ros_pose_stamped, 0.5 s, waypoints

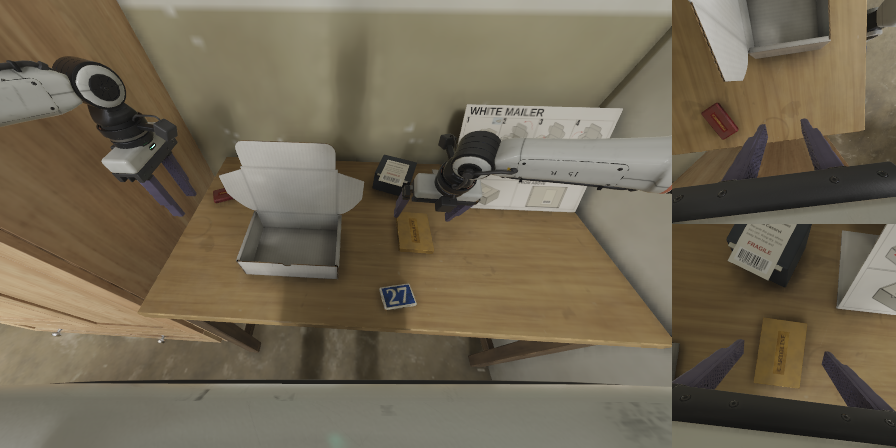R 538 -236 89, 31 -3 -95, -10 -100 0, 128. L 517 371 162, 0 0 -100, -100 5 0, 55. Base. Head 0 53. Camera 144 0 561, 61 0 -80, 0 -100 0
right_pose: {position: {x: 0.5380, y: -0.2363, z: 0.0894}, orientation: {x: 0.986, y: -0.047, z: 0.157, w: 0.006}}
right_gripper: {position: 0.1280}
left_pose: {position: {x: 0.5171, y: 0.3714, z: 0.1621}, orientation: {x: -0.690, y: 0.724, z: 0.001, w: 0.002}}
left_gripper: {position: 0.0549}
base: {forward: 0.0000, left: 0.0000, turn_left: 0.000}
head: {pan: 0.002, tilt: 0.920}

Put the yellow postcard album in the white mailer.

right_pose: {position: {x: 0.5368, y: -0.2349, z: 0.0182}, orientation: {x: 0.986, y: -0.047, z: 0.157, w: 0.006}}
left_pose: {position: {x: 0.5172, y: 0.3715, z: 0.1617}, orientation: {x: -0.690, y: 0.724, z: 0.002, w: 0.002}}
base: {forward: -0.0001, left: 0.0001, turn_left: 0.000}
